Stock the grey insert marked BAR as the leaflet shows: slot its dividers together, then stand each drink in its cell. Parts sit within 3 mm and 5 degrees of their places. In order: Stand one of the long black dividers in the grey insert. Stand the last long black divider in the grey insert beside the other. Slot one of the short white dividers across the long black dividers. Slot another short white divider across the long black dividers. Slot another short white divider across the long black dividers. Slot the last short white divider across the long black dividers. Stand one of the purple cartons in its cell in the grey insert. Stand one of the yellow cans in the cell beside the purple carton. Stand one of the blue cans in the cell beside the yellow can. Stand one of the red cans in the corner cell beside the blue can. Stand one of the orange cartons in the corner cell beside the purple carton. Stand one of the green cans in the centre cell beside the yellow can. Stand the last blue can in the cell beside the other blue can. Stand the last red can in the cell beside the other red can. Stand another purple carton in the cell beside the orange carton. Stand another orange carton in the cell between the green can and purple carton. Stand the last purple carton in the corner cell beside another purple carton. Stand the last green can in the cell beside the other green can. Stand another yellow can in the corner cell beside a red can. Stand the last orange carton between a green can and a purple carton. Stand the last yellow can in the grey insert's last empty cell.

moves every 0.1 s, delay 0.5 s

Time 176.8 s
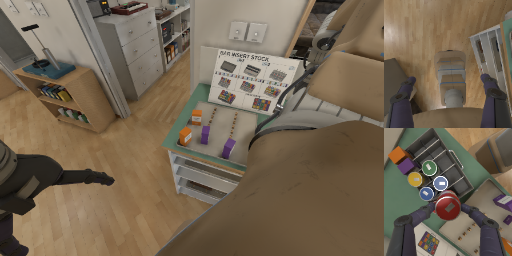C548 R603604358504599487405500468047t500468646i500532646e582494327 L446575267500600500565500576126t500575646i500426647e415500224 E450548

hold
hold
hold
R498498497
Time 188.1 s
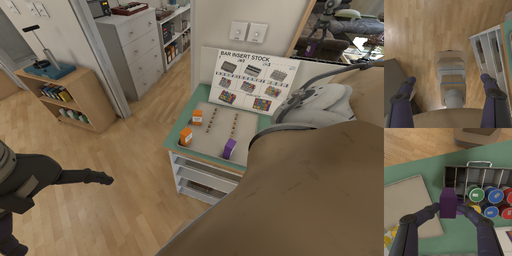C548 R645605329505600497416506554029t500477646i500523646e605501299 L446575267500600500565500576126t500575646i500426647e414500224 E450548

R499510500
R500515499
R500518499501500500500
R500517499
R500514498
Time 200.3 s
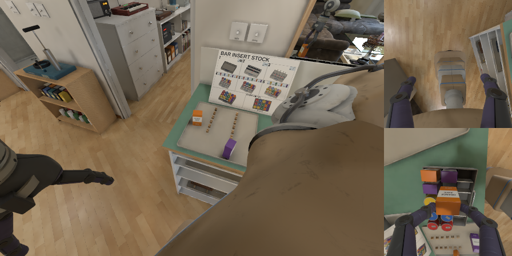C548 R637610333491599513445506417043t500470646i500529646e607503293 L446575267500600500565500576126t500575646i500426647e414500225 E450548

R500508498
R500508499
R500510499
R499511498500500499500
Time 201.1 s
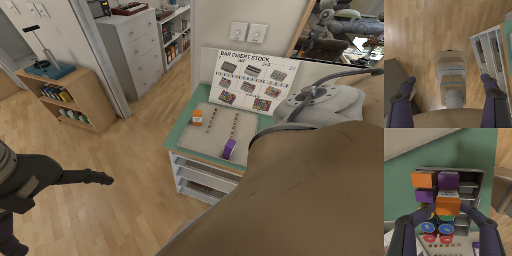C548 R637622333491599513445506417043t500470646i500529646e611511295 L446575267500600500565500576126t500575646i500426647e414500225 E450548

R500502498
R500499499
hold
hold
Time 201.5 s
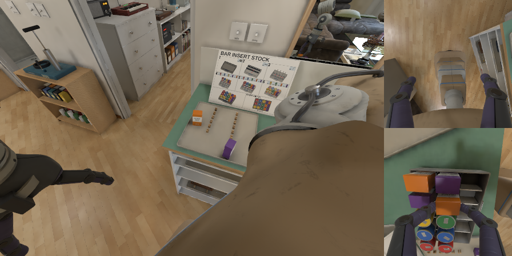C548 R636628333491599513445506417043t500470646i500529646e612516296 L446575267500600500565500576126t500575646i500426647e414500225 E450548

hold
hold
hold
R500501498
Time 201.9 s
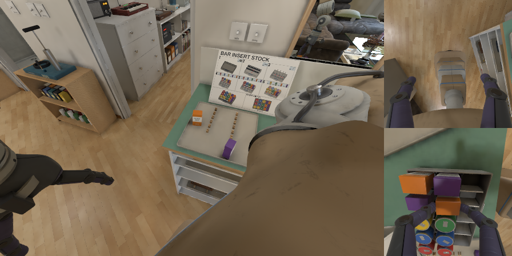C548 R636629333491599513445506417043t500470646i500529646e612517297 L446575267500600500565500576126t500575646i500426647e414500225 E450548

R500503498500500501500t500507498i500490498
R500502499t500502500i500497500
Rt500499500i500501500
Rt500498500i500502500
hold
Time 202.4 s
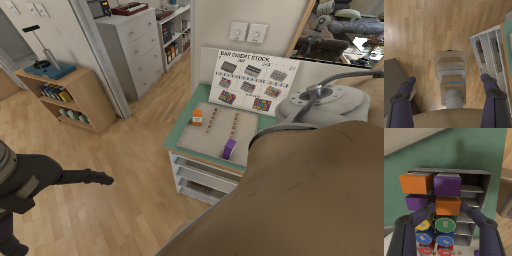C548 R636629333491599513445506417043t500470646i500529646e613517297 L446575267500600500565500576126t500575646i500426647e414500225 E450548

hold
R500498498
R500491498t500499500
R500483500t500501500i500499500
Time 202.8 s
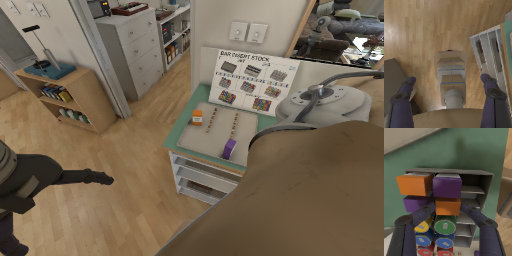C548 R637630333491599513445506417046t500468646i500531647e613518297 L446575267500600500565500576126t500575646i500426647e414500225 E450548

R500474505500495500500t500501500
R501470513500489500500
R499475523499483500500
R496482531499479501500
R490490536499476501500
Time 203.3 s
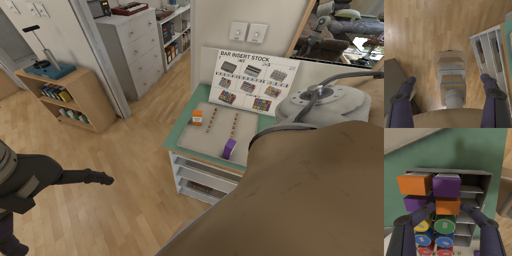C548 R636628333491599513445506417048t500467646i500532647e612515296 L446575267500600500565500576126t500575646i500426647e414500225 E450548

R482496537500476500500
R472499535500476500500i500501500
R462498533499476500500
R451498529499476500500
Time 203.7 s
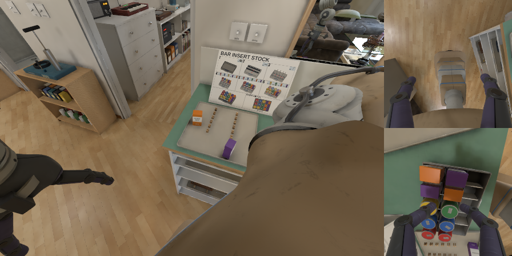C548 R636617341489599510462505408046t500468646i500531647e608510305 L446575267500600500565500576126t500575646i500426647e414500225 E450548

R441499524500476500500
R431499516500475501500
R424499507499476501500e481491515
R420498497499477500500
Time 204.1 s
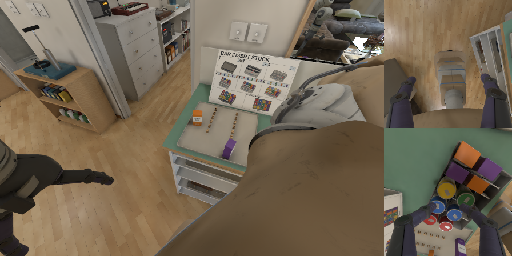C548 R627616356486599504497503400046t500468646i500531647e601511319 L446575267500600500565500576126t500575646i500426647e413500224 E450548

R417498487500476500500
R419498475500476500500
R421498465499476500500
R432500461499478501500
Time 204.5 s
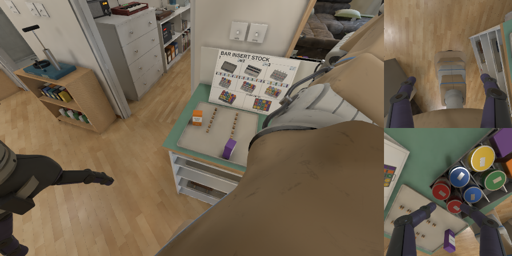C548 R600616366486599497534502406047t500468646i500532647e593506327 L446575267500600500565500576126t500575646i500426647e414500224 E450548

R445504461499480501500
R464507471499486501500
R481507483500493501500
R492504492500497501500
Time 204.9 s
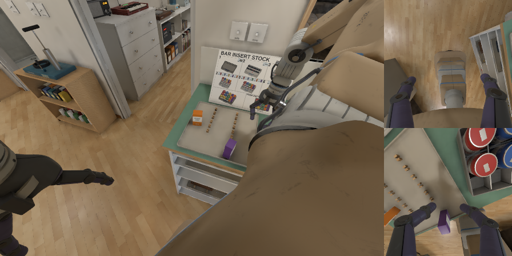C548 R564616358490599491565500424047t500468646i500532647e585502331 L446575267500600500565500576126t500575646i500426647e414500224 E450548

hold
hold
hold
hold
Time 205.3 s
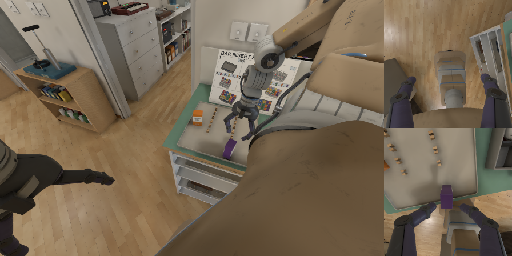C548 R544619345492599488582500443047t500468646i500532647e581506338 L446575267500600500565500576126t500575646i500426647e415500224 E450548

hold
hold
R500507498
R500515498
R501519498501500499500
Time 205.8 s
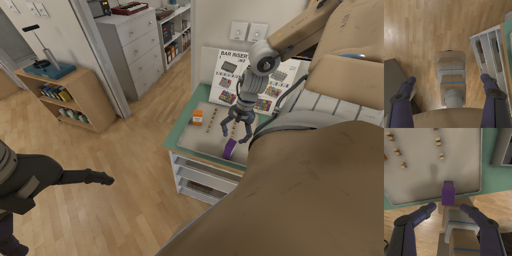C548 R543620344492599488583500444047t500468646i500532647e581507338 L446575267500600500565500576126t500575646i500426647e414500224 E450548

R501517498
R500513498
R500508498t500506500i500494500
R500503498t500512500i500488500
Ri500488500
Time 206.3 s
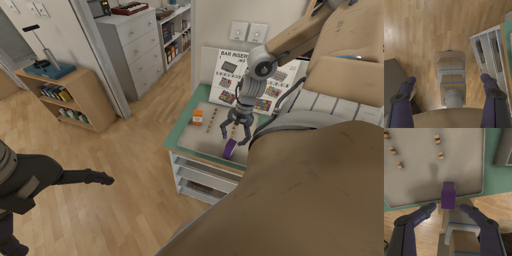C548 R543625344493599488583500444047t500468646i500532647e581513341 L446575267500600500565500576126t500575646i500426647e414500224 E450548

Rt500503499i500495499
Rt500504498i500492497
Rt500507497i500488496
R500497499i500489496
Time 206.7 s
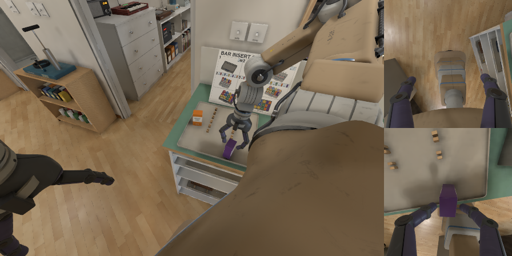C548 R543630343493599488583500444037t500474646i500527647e582518342 L446575267500600500565500576126t500575646i500426647e414500224 E450548

R500490499t500510498i500488497
R500481500
R497467504
R492453512t500508497i500487496e492464486
